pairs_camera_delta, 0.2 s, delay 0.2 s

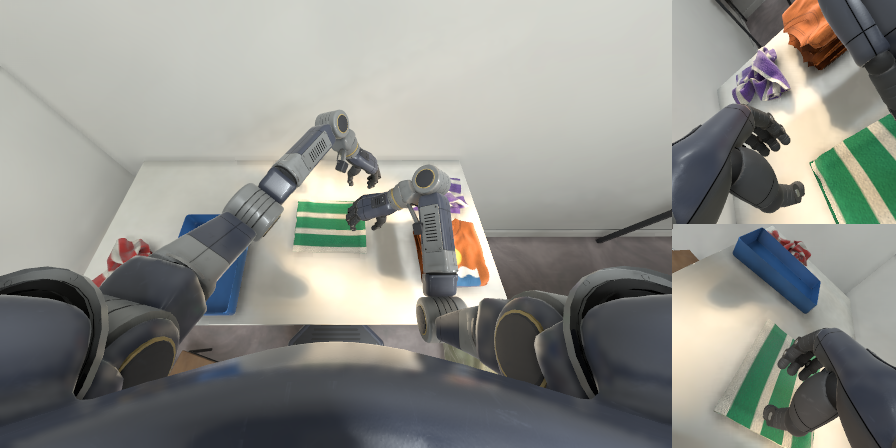R 86 8 679, -9 47 88, -100 -5 -8, 46, tips 15 17 124, 21 77 125, 4 77 125, -13 78 121, -28 80 109. L 83 -136 755, -10 47 88, -100 -5 -9, 47, tips 15 -16 124, 21 -78 125, 4 -78 125, -13 -78 122, -28 -79 109. Base. Head 0 62. Camera 746, 0 -47 -88

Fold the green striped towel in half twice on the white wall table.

R: position x=+1 y=+3 z=+7 grip=-1 thumb thumb_x=+0 thumb_y=+0 thumb_z=+0 index index_x=+0 index_y=+0 index_z=+0 middle middle_x=+0 middle_y=+0 middle_z=+0 ring ring_x=+0 ring_y=+0 ring_z=+0 little little_x=+0 little_y=+0 little_z=+0 | L: position x=-1 y=+3 z=+7 rotation rx=+0.0 ry=-0.1 rz=+0.0 grip=+1 thumb thumb_x=+0 thumb_y=+1 thumb_z=+0 index index_x=+0 index_y=-1 index_z=+0 middle middle_x=+0 middle_y=+0 middle_z=+0 ring ring_x=+0 ring_y=+1 ring_z=+0 little little_x=-1 little_y=+0 little_z=+0
